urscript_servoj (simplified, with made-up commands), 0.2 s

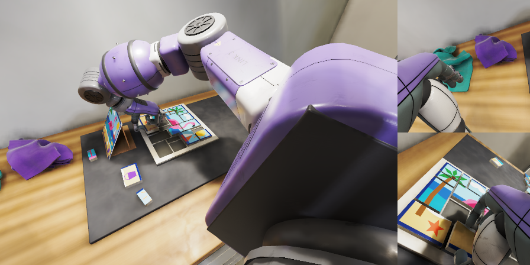R joints -43 135 57 78 84 -102 152, 537 -402 32, 2 -5 -100, -52 -85 3, 24, tips 16 20 107, 17 74 108, 7 44 64, -10 42 58. L joints 121 14 -64 113 57 -115 82, 484 -31 206, 0 0 -100, -100 0 0, 96, tips 15 12 123, 21 -106 124, 4 -106 125, -13 -107 122. Torso joints 314. Base. Head -61 40. Camera 158 -74 405, 38 -67 -64, -87 -49 0
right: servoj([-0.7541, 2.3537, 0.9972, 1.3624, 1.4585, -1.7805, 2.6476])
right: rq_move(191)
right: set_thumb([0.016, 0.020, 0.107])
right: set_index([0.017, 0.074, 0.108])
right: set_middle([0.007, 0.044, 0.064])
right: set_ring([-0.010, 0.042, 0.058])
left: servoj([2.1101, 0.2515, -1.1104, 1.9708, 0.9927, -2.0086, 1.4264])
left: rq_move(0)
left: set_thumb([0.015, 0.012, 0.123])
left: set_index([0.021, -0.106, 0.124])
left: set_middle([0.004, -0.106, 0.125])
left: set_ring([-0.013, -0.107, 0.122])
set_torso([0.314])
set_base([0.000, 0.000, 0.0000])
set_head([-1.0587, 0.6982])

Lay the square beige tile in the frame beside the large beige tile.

right: servoj([-0.7661, 2.3577, 0.9944, 1.3572, 1.4576, -1.7699, 2.6543])
right: rq_move(232)
right: set_thumb([0.016, 0.024, 0.106])
right: set_index([0.017, 0.070, 0.107])
